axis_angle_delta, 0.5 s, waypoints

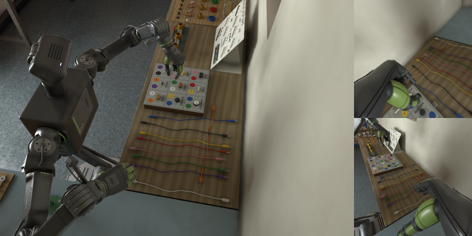R 323 -279 378, -31 38 -87, 77 64 1, 96, tips 15 -12 123, 21 106 124, 4 106 125, -13 107 122, -28 104 102. L 431 271 307, -8 -18 -98, -92 39 0, 14, tips 15 -26 124, 15 -67 125, 6 -44 74, -10 -40 66, -21 -39 60. Base. Camera 578 -639 1247, -8 58 -81, 99 16 2

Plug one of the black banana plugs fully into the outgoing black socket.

right position: 0.0 0.0 0.0; thumb: 0.0 0.0 0.0
left position: -6.7 -5.1 -6.8; rotation: -0.39 0.27 -0.88 26.0; thumb: 0.1 0.0 0.0; index: 0.0 0.0 0.0; middle: 0.0 0.0 0.0; little: 0.0 0.0 0.0
base: 0.0 0.0 0.0
